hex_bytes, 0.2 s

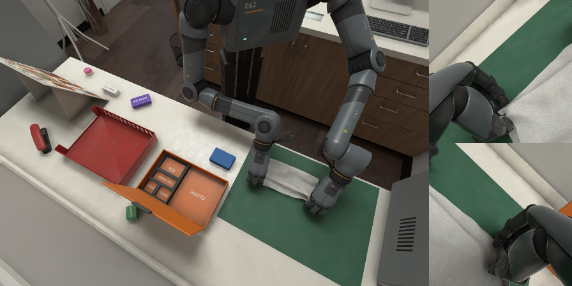R 131 779 244, 0 100 -8, -29 -7 -95, 20, tips 17 28 124, 25 65 125, 6 65 125, -14 62 121. L 312 780 148, -4 100 -6, 56 8 83, 20, tips 17 -28 124, 25 -64 124, 6 -65 124, -14 -64 121. Base. Camera 800, -5 89 45, 100 5 0

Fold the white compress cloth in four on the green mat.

8018087E4800800800B4A8008008008057F37FD8008008007FE81B8007FD7F37E3800800800B727FE7F07FB800800800800800800800800800800800800
